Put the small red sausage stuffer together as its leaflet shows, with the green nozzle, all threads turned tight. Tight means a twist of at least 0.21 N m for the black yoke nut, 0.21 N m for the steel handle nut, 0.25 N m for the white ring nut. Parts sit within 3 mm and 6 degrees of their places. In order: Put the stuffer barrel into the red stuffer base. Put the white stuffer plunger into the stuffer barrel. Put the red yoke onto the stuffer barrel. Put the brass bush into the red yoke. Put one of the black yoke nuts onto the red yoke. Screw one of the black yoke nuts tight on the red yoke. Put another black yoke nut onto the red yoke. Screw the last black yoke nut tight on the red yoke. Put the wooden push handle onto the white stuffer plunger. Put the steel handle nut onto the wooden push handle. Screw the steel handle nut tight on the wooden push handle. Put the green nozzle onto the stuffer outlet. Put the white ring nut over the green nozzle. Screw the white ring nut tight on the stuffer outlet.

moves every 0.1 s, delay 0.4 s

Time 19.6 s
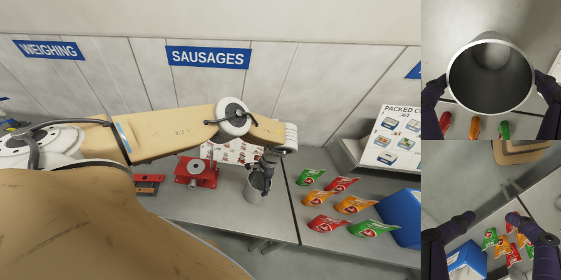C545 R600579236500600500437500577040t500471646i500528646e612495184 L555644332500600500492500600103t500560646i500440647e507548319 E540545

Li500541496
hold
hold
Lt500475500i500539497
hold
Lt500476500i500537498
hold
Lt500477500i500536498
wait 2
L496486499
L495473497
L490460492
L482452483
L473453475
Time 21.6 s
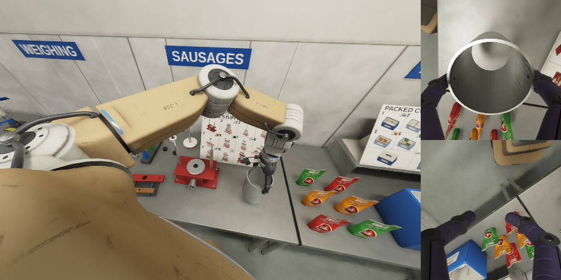C545 R600579236500600500437500577040t500471646i500528646e612495184 L549627326501600501492499600100t500558646i500442647e499533330 E540545

L476484477e494489502
L483489484e497489499
L490492492e499491498
Le500495498
hold
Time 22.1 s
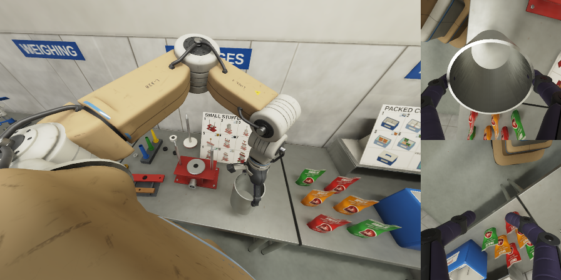C545 R601579236500600500437500577040t500471646i500528646e612495184 L532614310501600501493499600100t500558646i500442647e491521336 E540545

hold
hold
hold
L499497500
L500498500
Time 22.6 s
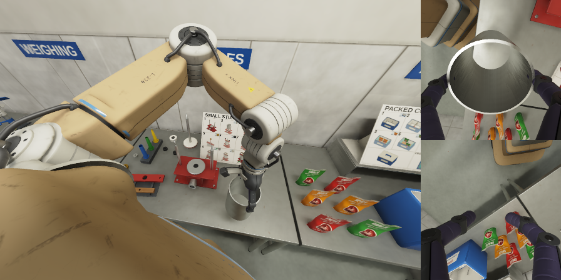C545 R601579236500600500437500577040t500471646i500528646e612495184 L528611306500600500493500600100t500558646i500442647e490518336 E540545

hold
L499497499500501500500
hold
L498497500
B500502499
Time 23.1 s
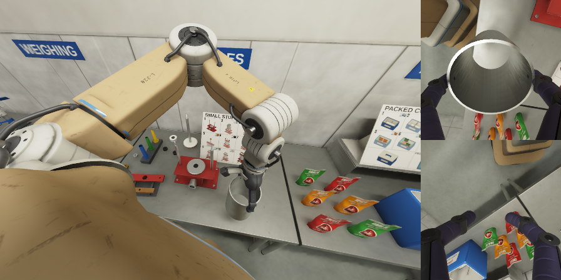C545 R601579236500600500437500577040t500471646i500528646e612495184 L528611306500600500493500600100t500558646i500442647e490518336 E540545

B497508496
B494517491
B491527487
B489537482
B486544478
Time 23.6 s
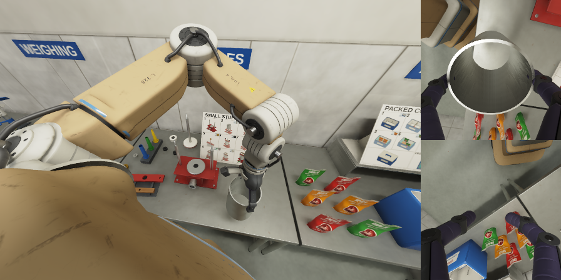C545 R600579236500600500437500577040t500471646i500528646e612495184 L528611306500600500494500600100t500558646i500442647e490518336 E540545

B484550475
B482556472
B482559471
B482561471
B481563470
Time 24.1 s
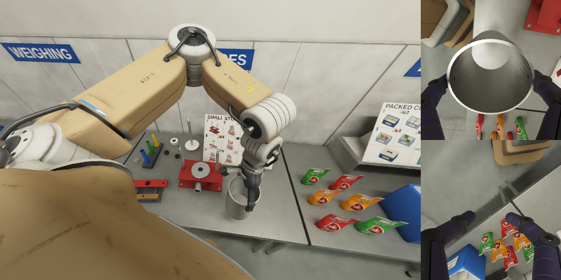C545 R600579236500600500437500577040t500471646i500528646e612495185 L527611307500600500494500600100t500558646i500442647e489518337 E540545

B481561470
B482558471
B483553474
B485548477
B487540480
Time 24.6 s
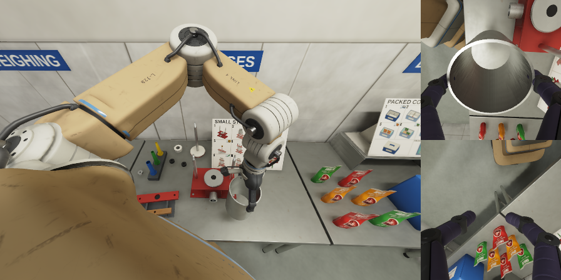C545 R600579236500600500437500577040t500471646i500528646e612495185 L528611306500600500494500600100t500558646i500442647e490518336 E540545

B490531484
B493522489
B496512494
hold
hold
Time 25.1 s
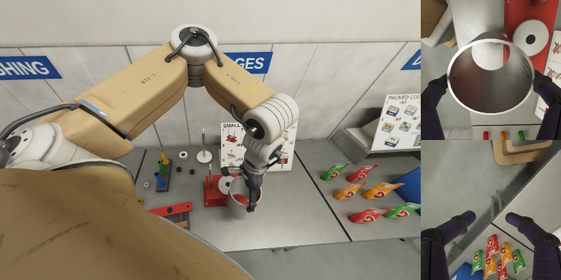C545 R601579236500600500437500577040t500471646i500528646e613495184 L529611306501600500494500600100t500558646i500442647e491518336 E540545

hold
hold
hold
L494497508500499500500
L491498517500498500500
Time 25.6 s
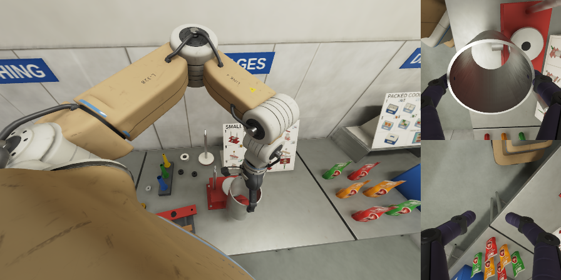C545 R601579236500600500437500577040t500471646i500528646e613495184 L528611306500600500494500600100t500558646i500442647e490518336 E540545

L491500531
L493502540
L494502541
L495501536
L496500527
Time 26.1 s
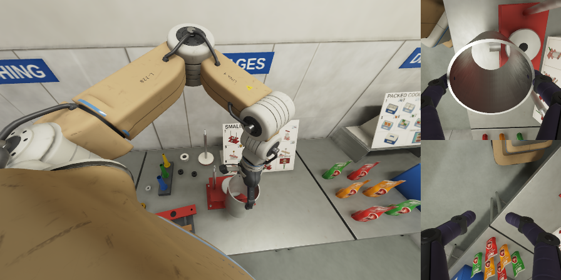C545 R601579236500600500437500577040t500471646i500528646e612495184 L527611309500600500493500600100t500558646i500442647e488518338 E540545

L496499519
L498498509i500535498
hold
hold
hold
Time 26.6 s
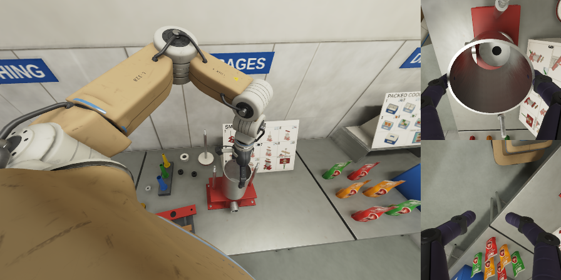C545 R601579236500600500437500577040t500471646i500528646e612495184 L525614328500600499492501600100t500558646i500442647e479520343 E540545

L498498499
L497499500501500499500
L497501500
L498502500
L499503499
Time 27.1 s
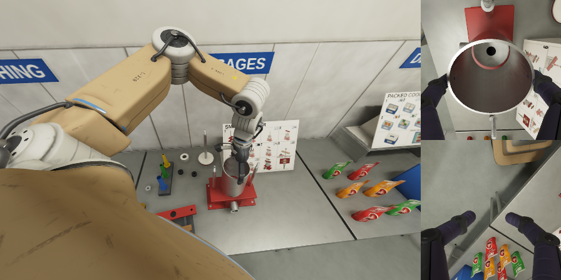C545 R601579236500600500437500577040t500471646i500528646e612495184 L525614330500600500492500600100t500558646i500442647e478520344 E540545

L499503499500500499500
L498503499
L498502500
L499502499
L499502499
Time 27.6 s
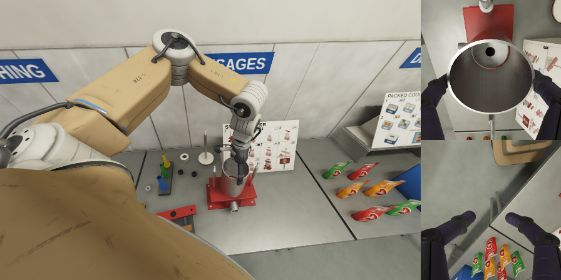C545 R601579236500600500437500577040t500471646i500528646e612495184 L524616331501600501492499600100t500558646i500442647e478521344 E540545

L499502499
hold
L498499499
L498497499
Li500534498
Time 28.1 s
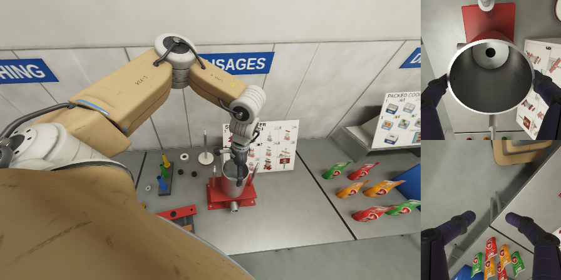C545 R601579236500600500437500577040t500471646i500528646e612495184 L524619331502600501492500600100t500558646i500442647e478523345 E540545

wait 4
L499499500t500486501i500521501
Lt500498500i500504500
L498499499t500502500i500498500
Lt500504500i500497500
Lt500508500i500493500
Lt500507500i500493500
Lt500504500i500496500
hold
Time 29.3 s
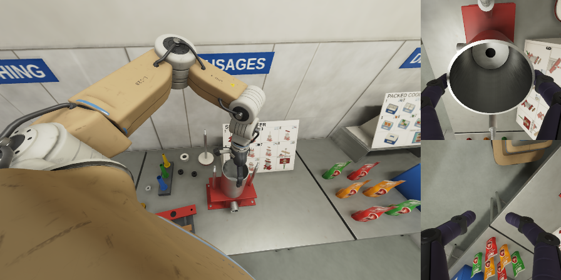C545 R601579236500600500437500577040t500471646i500528646e612495184 L524619331502600501492500600105t500561646i500440647e478524345 E540545

hold
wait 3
L499493500
L498479500
L498472499
L498480499
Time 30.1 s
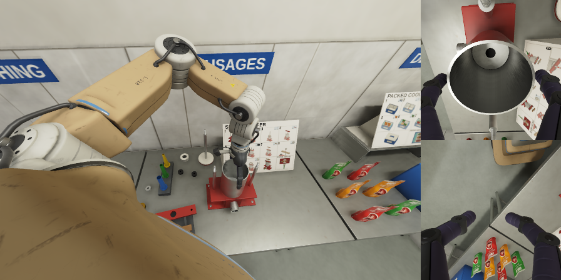C545 R601579236500600500437500577040t500471646i500528646e612495184 L524619331502600501492500600119t500568646i500433647e478524345 E540545

hold
hold
hold
L494495509499496501500t500490500i500509500
L488490520499491501500t500487500i500512500
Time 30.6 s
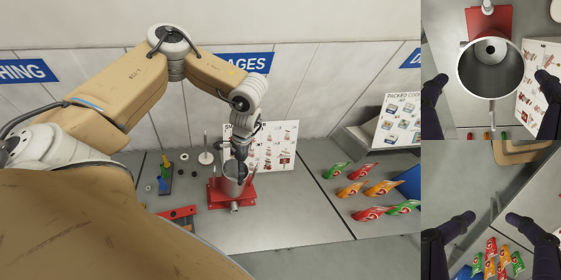C545 R601579236500600500437500577040t500471646i500528646e612495184 L524611331502600501492499600119t500568646i500433647e476519345 E540545

L482486532499486500500i500511500
L478486539500483500500t500494500i500511500
L475487543500481500500t500496500i500511500
L475488544500480501500t500496500i500511500
L476490542500481501500t500494500i500511500e482496503
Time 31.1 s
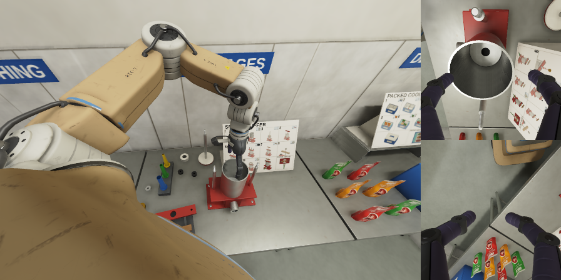C545 R601579236500600500437500577040t500471646i500528646e612495184 L521609336501600500484500599099t500558646i500442647e473518346 E540545

L476492542501481500500t500492500i500512500
L475493541501480500500t500491500i500512500
L475495540501480500500t500492500i500512500
L476496538501481501500t500493500i500512500
L477498537501481501500t500489500i500505500
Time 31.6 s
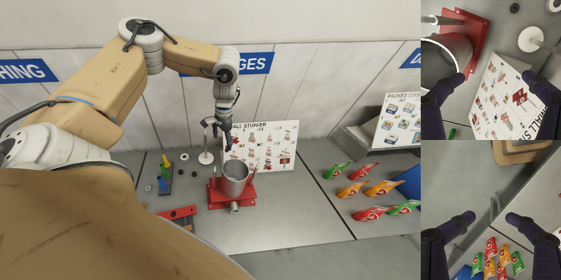C545 R601579236500600500437500577040t500471646i500528646e613495184 L510603358500600499453501588074t500549646i500458647e461516349 E540545

L480501534501481500500t500488500i500505500
L481504531501481500500t500488500
L485507524501483500500t500495499i500511498
L488508517501485501500t500496500i500501500
L492508510501488501500t500498500
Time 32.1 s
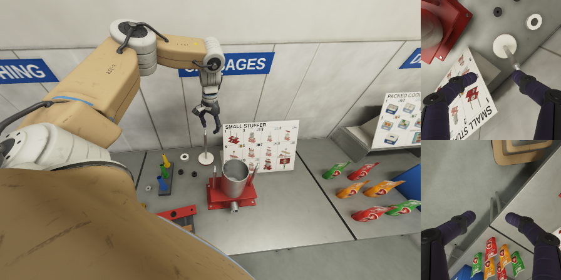C545 R601579236500600500437500577040t500471646i500528646e613495184 L499602379500600499425501567045t500534646i500473647e455517350 E540545

L495506506501492500500
L498503502501496500500i500498500
hold
hold
L499498498
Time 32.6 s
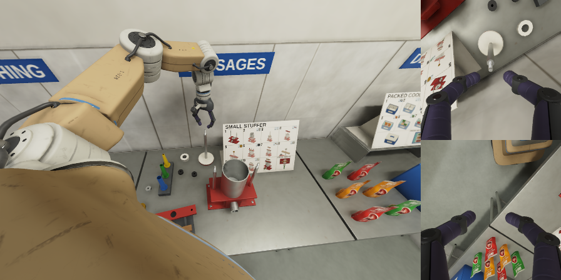C545 R601579236500600500437500577040t500471646i500528646e613495184 L493606389500600500410500544031t500525646i500477647e457522351 E540545

hold
hold
hold
L500498497
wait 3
L499509497
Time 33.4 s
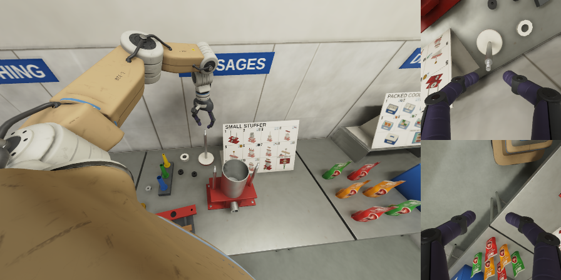C545 R601579236500600500437500577040t500471646i500528646e613495184 L492607390500600500410500543032t500525646i500476647e457523351 E540545

L499521497
L500534496
L500540497
L500541497
L499536498
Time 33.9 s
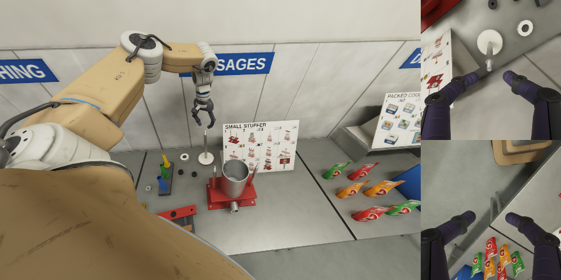C545 R601579236500600500437500577040t500471646i500528646e613495184 L493608389500600500410500543032t500525646i500476647e457523351 E540545

L499528498
L499519498
L500508498
hold
hold
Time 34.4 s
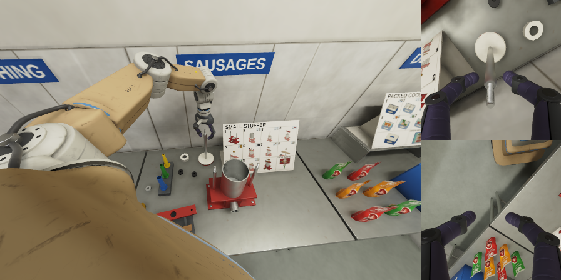C545 R601579236500600500437500577040t500471646i500528646e613495184 L493627389500600500410500543032t500525646i500476647e459535352 E540545

hold
L499498499t500488500i500512500
L500499500
Lt500492500i500509500
Lt500493497i500511496
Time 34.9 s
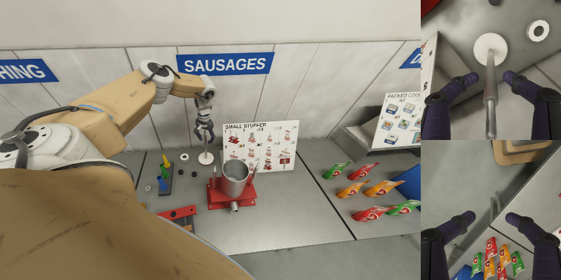C545 R601579236500600500437500577040t500471646i500528646e613495184 L493633388500600500410500543032t500525646i500476647e460538352 E540545

Lt500484493i500523489
Lt500476487i500533480
Lt500476487i500534480
Lt500476487i500535479
hold
hold
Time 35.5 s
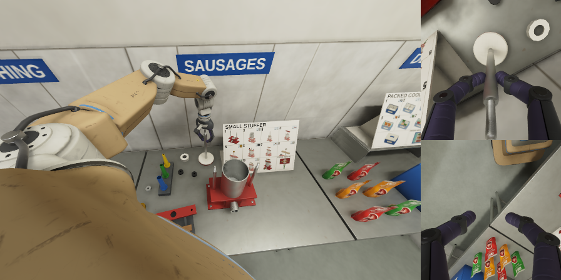C545 R601579236500600500437500577040t500471646i500528646e613495184 L493633389500600500410500543010t500513646i500487646e460538352 E540545

L499494498
L499489498e502492500
L500481497500501500500
L500475495500503500500
L501466492500504499500
L503460489499505499500
L504456486499507499500
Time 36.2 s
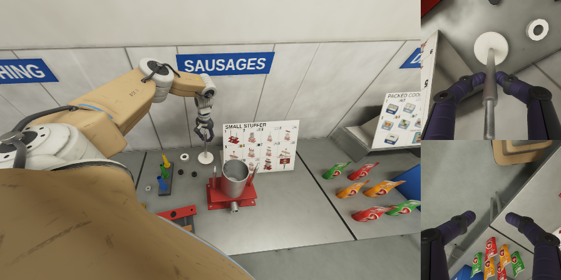C545 R601579235500600500437500577040t500471646i500528646e613495183 L493631389500600500410500543009t500512645i500487646e460537351 E540545

L506455483499509500500
L508453480499510500500
L509454478499510500500e501470493
L509455476499510500500e502465490
L510456475499510500500e505465488
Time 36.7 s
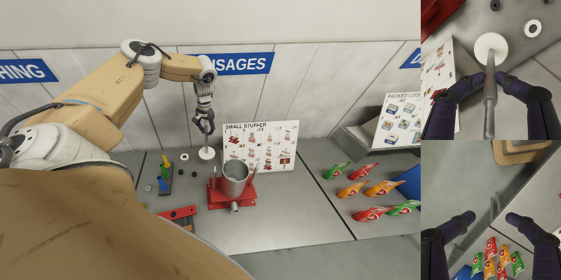C545 R601579235500600500437500577040t500471646i500528646e613495183 L495613384502600500414501551009t500512645i500487646e455527352 E540545

L511456474499510500500e507468487
L512458474498510500500e510470486
L513460473498510500500e510471485
L515460472499510499500e511471483
L516463471499510499500e511473482
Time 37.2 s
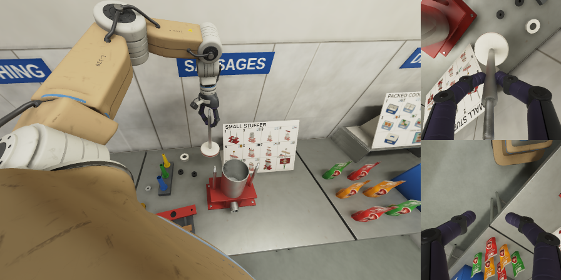C545 R601579236500600500437500577040t500471646i500528646e613495184 L499591374502600499424502566009t500512645i500487646e452510348 E540545

L517464468499511499500e513476482
L519468466498512499500e514479483
L519472464498512499500e514479481
L519477463498512499500e514482481
L519481461499512499500e514487484
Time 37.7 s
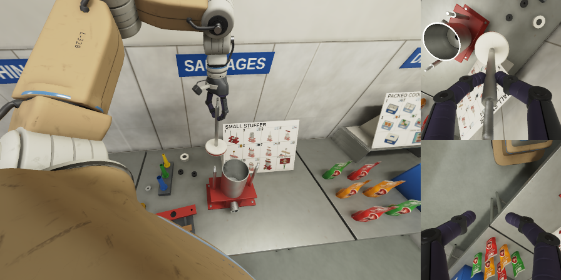C545 R601579236500600500437500577040t500471646i500528646e613495184 L507573360503600497437504578009t500512645i500487646e455496340 E540545

L519486459498512499500e514491488
L518490457498513499500
L516496457498514499500
L513500459498515500500
L510504469498514500500
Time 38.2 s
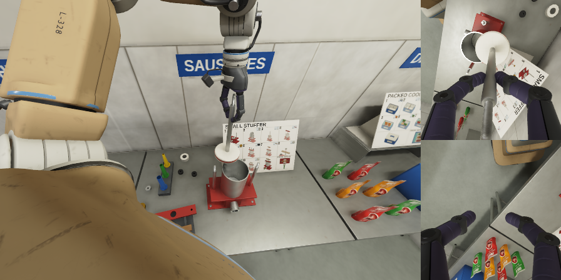C545 R601579236500600500437500577040t500471646i500528646e612495184 L517561342503600495455506589009t500512645i500487646e460486331 E540545

L507507481498513499500
L504508495498511499500
L500508505498510500500
L498506516499507500500
L497504523499504499500
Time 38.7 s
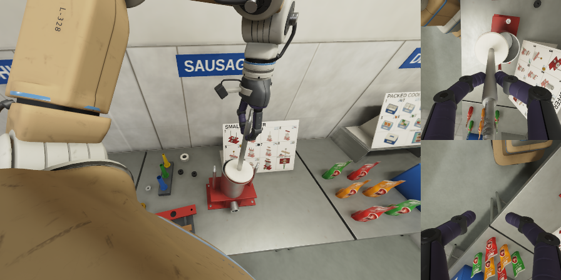C545 R601579236500600500437500577040t500471646i500528646e612495184 L524562323501600492479508597009t500512645i500487646e466484328 E540545

L496502523
L496500518
L497499512
L498498507
L498498503
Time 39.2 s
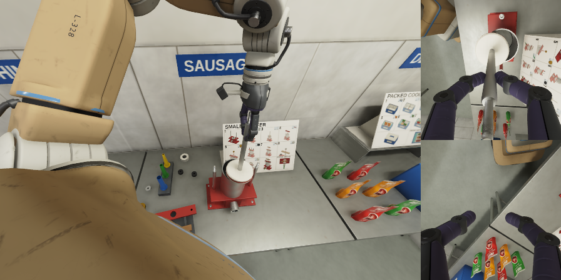C545 R601579236500600500437500577040t500471646i500528646e612495184 L525566329501599489492511599009t500512645i500487646e468487329 E540545

hold
hold
hold
hold
hold
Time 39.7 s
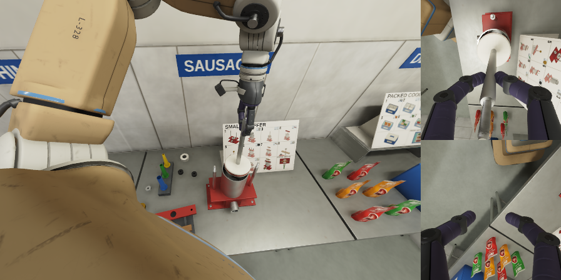C545 R601579236500600500437500577040t500471646i500528646e612495184 L525567334501599489492511599009t500512645i500487646e468487330 E540545

L498498500
hold
hold
hold
L498499499
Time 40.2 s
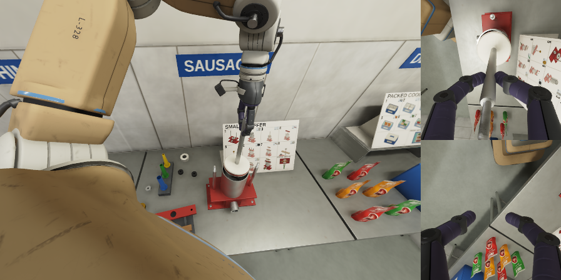C545 R601579236500600500437500577040t500471646i500528646e612495184 L525567334501599490491510599009t500512645i500487646e468487330 E540545

L497500498498500500500
L496502497497500500500
L496503498497500500500
L497504499
L498502500
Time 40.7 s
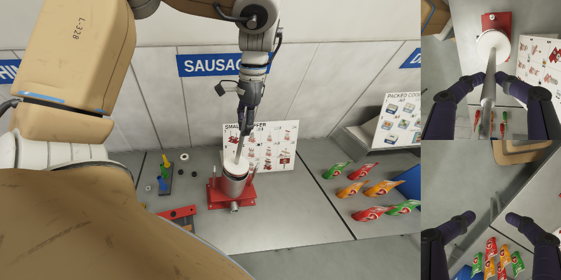C545 R601579236500600500437500577040t500471646i500528646e612495184 L524567334501599490491510599009t500512645i500487646e468488330 E540545

L498501500
hold
L498499499
L499499500
L499500500
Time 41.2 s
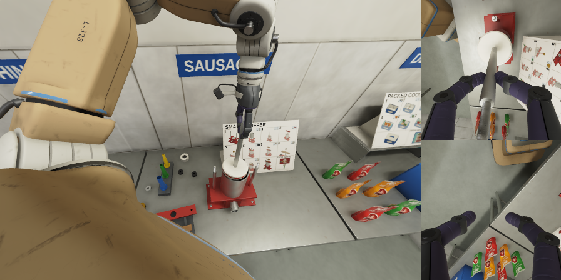C545 R601579236500600500437500577040t500471646i500528646e612495184 L524570334501599486491514599009t500512645i500487646e467489332 E540545

hold
L498499500
L498499500
L498500501
L498500501
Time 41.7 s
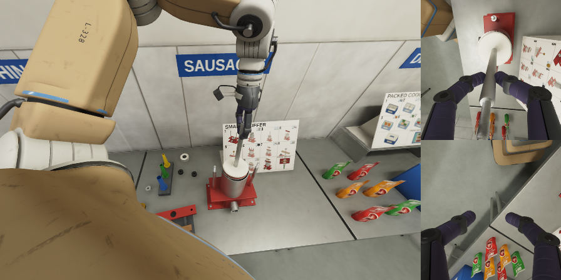C545 R601579236500600500437500577040t500471646i500528646e612495184 L524571334501599486491514599009t500512645i500487646e468490333 E540545

L498500501
L498501500
L498501500
L498502500
L499502499
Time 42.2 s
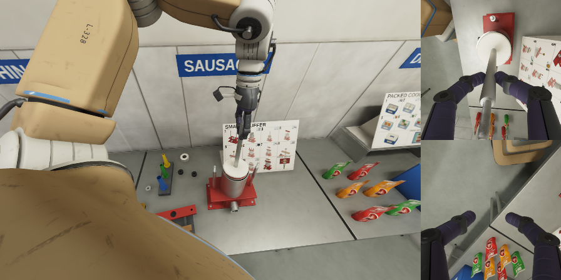C545 R601579236500600500437500577040t500471646i500528646e612495184 L524571335501599486491514599009t500512645i500487646e468490333 E540545

L499503499
L499503498
hold
L498499499
L498498499
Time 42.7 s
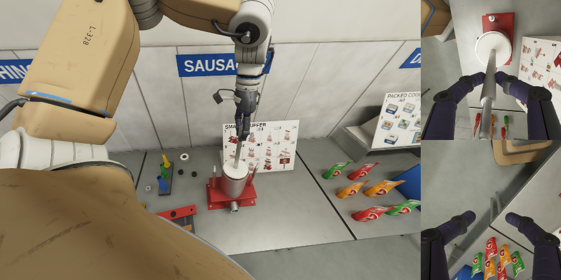C545 R601579236500600500437500577040t500471646i500528646e612495184 L524574335501599486491514599009t500512645i500487646e468492334 E540545

hold
hold
L499504498
L499513497501500500500
L499524496502500500500t500477488i500536478
L499532495503500500500
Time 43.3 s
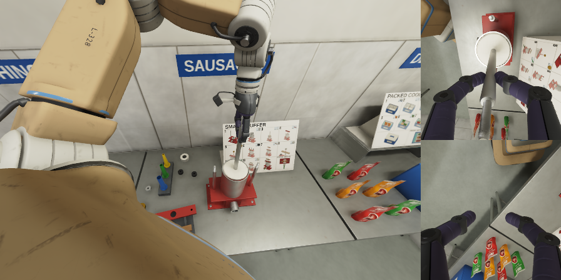C545 R601579236500600500437500577040t500471646i500528646e612495184 L523575335501599486491514599009t500512645i500487646e468492335 E540545

L498537494503500500500
L498539494504500500500
L499536494504500499500
L499532494503500499500
L498524495502500500500
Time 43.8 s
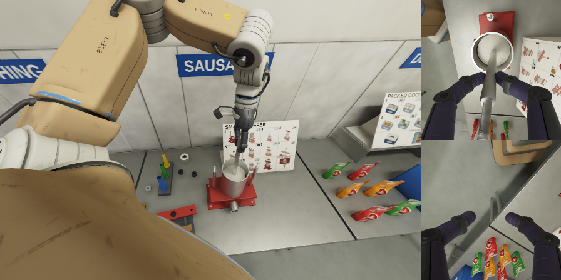C545 R601579236500600500437500577040t500471646i500528646e612495184 L524587333500599489492511599009t500512645i500487646e470497337 E540545

L499517497e509509500
L499508498
L498502499501500499500
hold
L498499500
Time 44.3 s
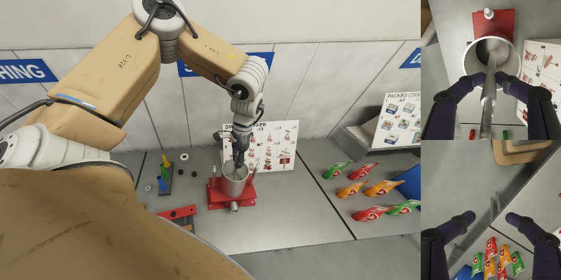C545 R601579236500600500437500577040t500471646i500528646e612495184 L524604331500600494492506599009t500512645i500487646e475507341 E540545

L498498500
hold
hold
hold
hold
hold
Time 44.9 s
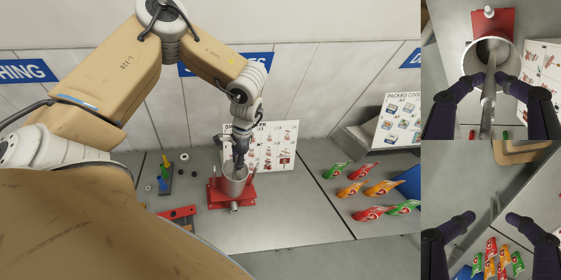C545 R601579236500600500437500577040t500471646i500528646e612495184 L524606331501600495492505600009t500512645i500487646e475508341 E540545

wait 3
Lt500486494i500523489
L499500500t500498499i500504499
Lt500502500i500499500
L498500500t500504500i500497500
Lt500508500i500493499
Lt500520500i500479499
Li500481500
Lt500512500i500488500
hold
hold
